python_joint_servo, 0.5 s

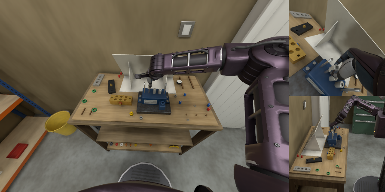R joints 111 21 -112 104 68 -60 79, 530 22 174, 0 0 -100, 97 23 0, 7, tips 13 25 104, 13 51 105, 5 38 54, -9 35 48, -18 35 43. Torso joints 660. Base. Head 6 49. Camera 129 7 538, 65 7 -75, 11 -99 0
arm.servo_j([1.930, 0.369, -1.956, 1.812, 1.180, -1.049, 1.387])
arm.gripper.move(0.007)
arm.move_thumb(0.013, 0.025, 0.104)
arm.move_index(0.013, 0.051, 0.105)
arm.move_middle(0.005, 0.038, 0.054)
arm.move_ring(-0.009, 0.035, 0.048)
arm.move_little(-0.018, 0.035, 0.043)
torso.move(0.660)
base.move(0.000, 0.000, 0.000)
head.move(0.106, 0.854)

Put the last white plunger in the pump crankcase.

arm.servo_j([1.901, 0.355, -1.961, 1.771, 1.217, -1.044, 1.345])
arm.gripper.move(0.000)
arm.move_thumb(0.013, 0.032, 0.102)
arm.move_index(0.014, 0.045, 0.103)
